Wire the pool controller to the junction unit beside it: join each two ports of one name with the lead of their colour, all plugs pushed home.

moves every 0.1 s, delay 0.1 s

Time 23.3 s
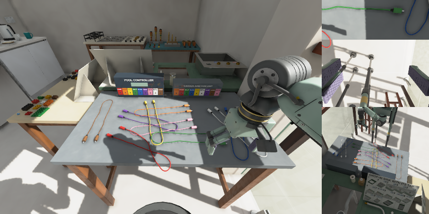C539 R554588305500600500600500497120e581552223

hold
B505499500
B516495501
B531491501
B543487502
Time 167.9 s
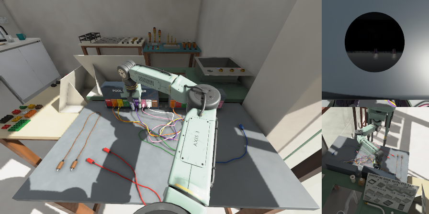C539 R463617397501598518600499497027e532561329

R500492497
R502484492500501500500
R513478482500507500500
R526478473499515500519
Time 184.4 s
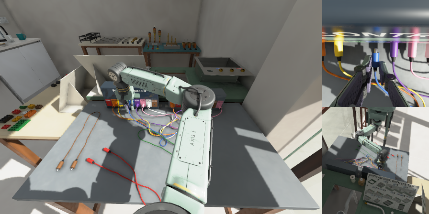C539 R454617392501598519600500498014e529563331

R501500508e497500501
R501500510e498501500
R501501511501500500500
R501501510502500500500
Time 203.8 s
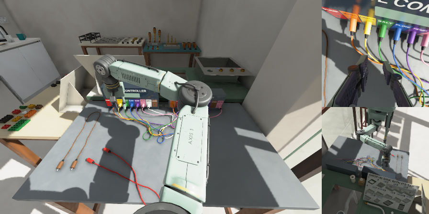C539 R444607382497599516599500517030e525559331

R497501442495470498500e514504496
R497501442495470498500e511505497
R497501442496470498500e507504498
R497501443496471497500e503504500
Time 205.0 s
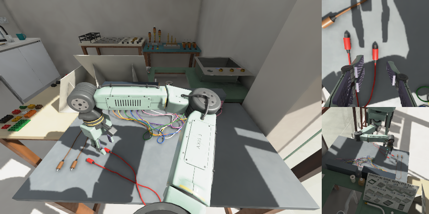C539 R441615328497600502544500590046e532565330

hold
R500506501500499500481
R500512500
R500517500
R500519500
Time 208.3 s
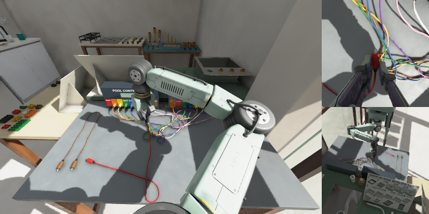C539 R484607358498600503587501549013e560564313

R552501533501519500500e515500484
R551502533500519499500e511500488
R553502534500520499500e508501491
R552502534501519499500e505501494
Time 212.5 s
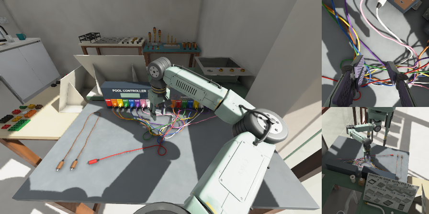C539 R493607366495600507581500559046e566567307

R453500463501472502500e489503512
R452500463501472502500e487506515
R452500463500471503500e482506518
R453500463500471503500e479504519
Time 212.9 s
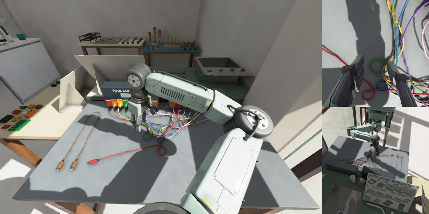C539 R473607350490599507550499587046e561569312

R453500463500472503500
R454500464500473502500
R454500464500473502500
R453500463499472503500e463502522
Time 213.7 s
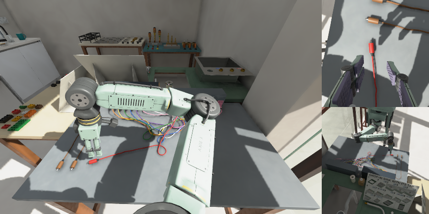C539 R434609320483598495472500596046e534570331

R495513496500497501500
R499508500
hold
hold
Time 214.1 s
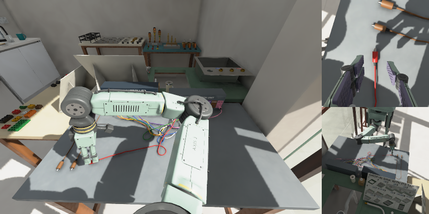C539 R431614317482598494467500594046e529574333

R501500500
hold
hold
R500506500500500500481
R501512500
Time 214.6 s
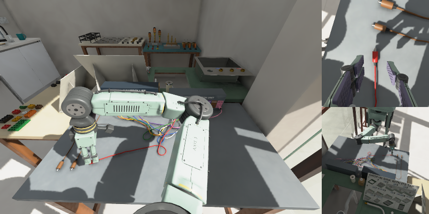C539 R431614317482598494467500594046e529574333

R501517501
R500519501
R500518500
R500513500
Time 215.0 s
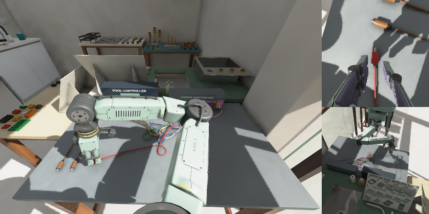C539 R431619318482598494467500594029e530578333

R500509500
R500506500
hold
R500502500500500500473
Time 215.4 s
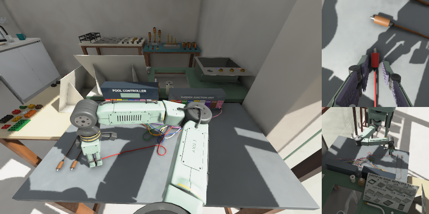C539 R431625318482598494467500594027e531581333

hold
hold
hold
hold
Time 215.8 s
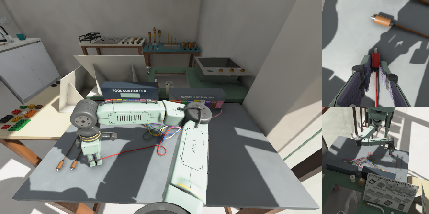C539 R431625317482598493467500594015e531581333

hold
hold
hold
hold
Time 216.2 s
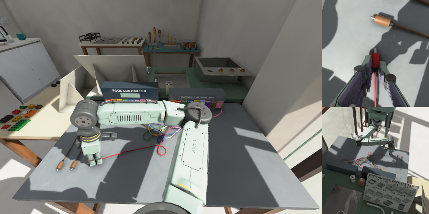C539 R431625317482598494467500594014e531581333

hold
R500491501e499493500
R500480502500502500500e499485499
R498466509500511500500e498475499
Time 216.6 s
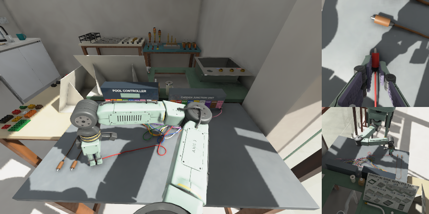C539 R431624317482598494467500594014e531581332

R496458520500523500500
R492466536500533500500
R489483548500540500500
R488493556500544500500e488482501
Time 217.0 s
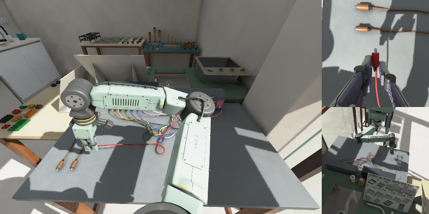C539 R430609324481598498490500600014e529569332

R489498557501544500500e486482501
R489500555501543500500e482485502
R488501557501544501500e477488503
R489501556501543500500e472491504
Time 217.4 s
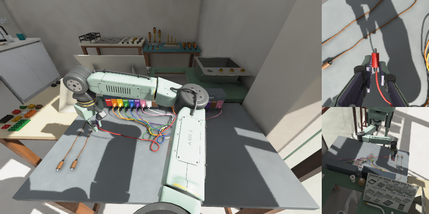C539 R425607351485598510560501580014e522562333

R489501557501544500500e467492504
R489501556502543500500e463493503
R489504556502541500500e458498503
R492514547501528500500e466508503
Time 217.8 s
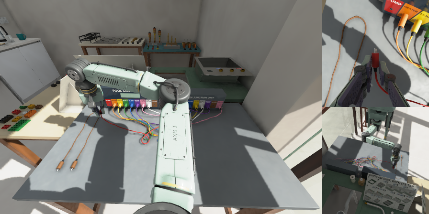C539 R420607375495598517596500527014e507558335

R496524538501516500500e476514503
R498524524
R500517513
R500509504501500500500
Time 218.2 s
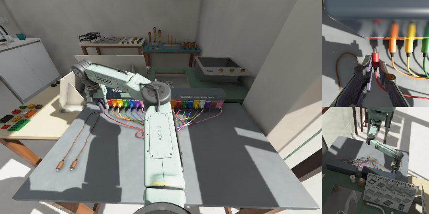C539 R418614392501598518600500498014e496563336

hold
R500501500
hold
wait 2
R500500504
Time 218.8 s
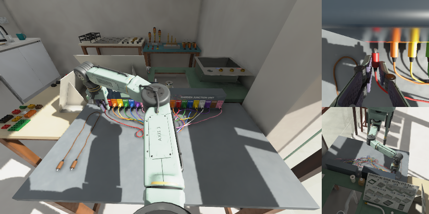C539 R418617393500598519600500497014e495564336

R500500507
R501501508500501500500
R501500508
R500500509
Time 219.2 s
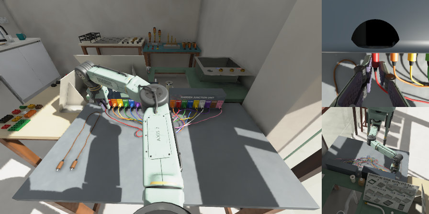C539 R418617396501598519600500497014e494565336

R500500511502500500500
R500500511
R500500511
R500500509
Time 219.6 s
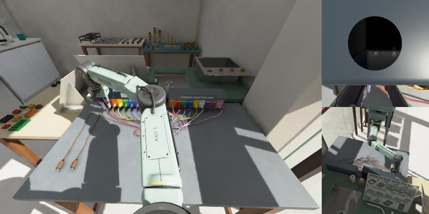C539 R418617398501598519600500497014e492565336

hold
hold
R500500504501500500500
R500500501500500500513
R500500500
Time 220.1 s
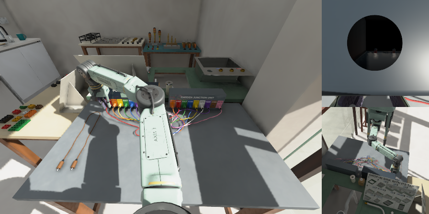C539 R418617399501598518600499497014e491565336

hold
hold
R500499500
R500492497
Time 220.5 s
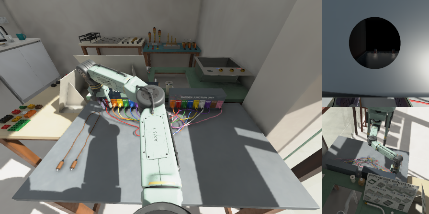C539 R418617398501598518600499497027e491565336

R499483491500498500500e504488498
R495478476499486500500e511485498
R491478463499473500519e519487498
R489486457498461500500e519495500
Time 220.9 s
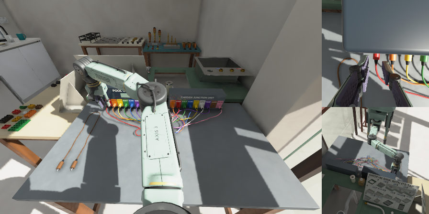C539 R417611394500598518600499506027e494562336

R488495458497453499500e514502501
R488500458497449498500e511506501
R487501457498448498500e505508502
R488501458498449498500e501508502
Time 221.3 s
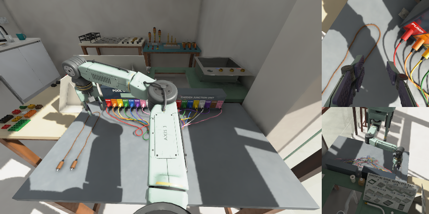C539 R412607375491599512575499566046e501561336

R488501459498450498500e496508502
R488500458499449498500e494505501
R489501459499450497500e489506501
R488501458500449497500e485506501
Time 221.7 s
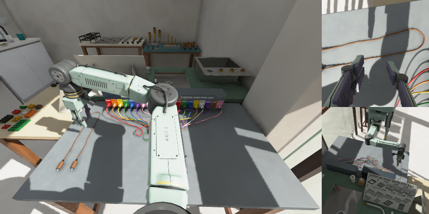C539 R407607359488599503517499599046e500564336

R488501458500450497500e484504500
R489500458500449498500e482505500
R489500458501449498500e480504499
R488501459502449498500e479502498
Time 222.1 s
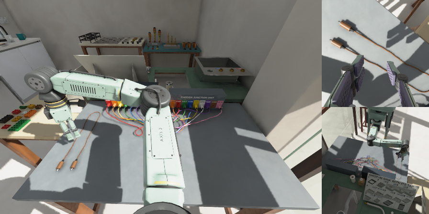C539 R401608338494600495436500577046e493566337

R488502459502450499500e478504498
R490507464501458499500e480506498
R491513469501465499500e483507498
R494515481500478500500e489508499
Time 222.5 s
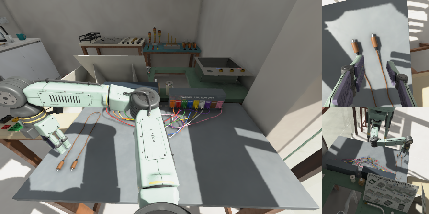C539 R397609321499600496401500515046e484568336

R498513494500492500500e499509501
R501509499
hold
hold
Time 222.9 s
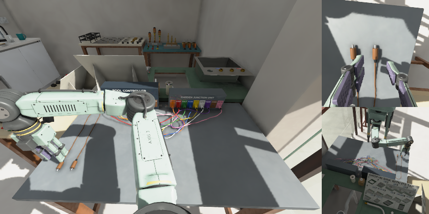C539 R395614316501600497400500495046e481571335

hold
R500506501500500500481
R500513500
R500517500500501501500
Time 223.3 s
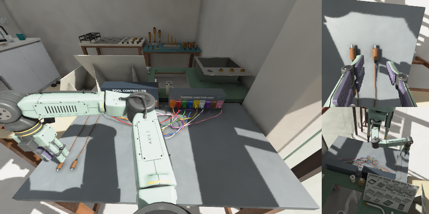C539 R395616316501600497400500495043e482571336

R500519500
R500517500
R500514499
R500509500
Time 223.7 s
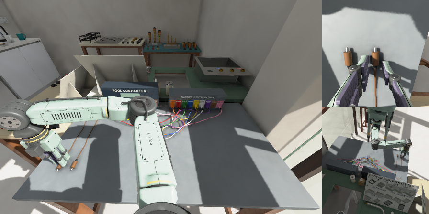C539 R395624316500600497400500496027e483576336

R500505500e500500500
R500503500e501497500
hold
hold
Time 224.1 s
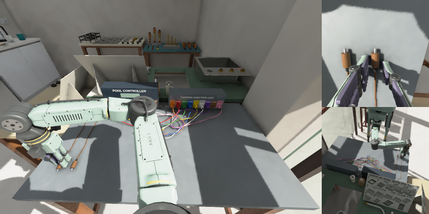C539 R395626316500600497400500496027e483577337

R500502500499500500473
hold
hold
R499502500500500500500
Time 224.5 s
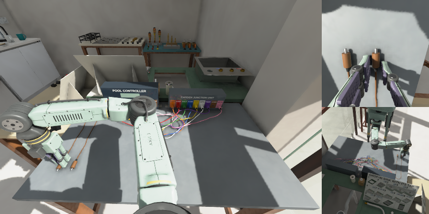C539 R395626316500600497400500496017e483576336

hold
hold
hold
hold
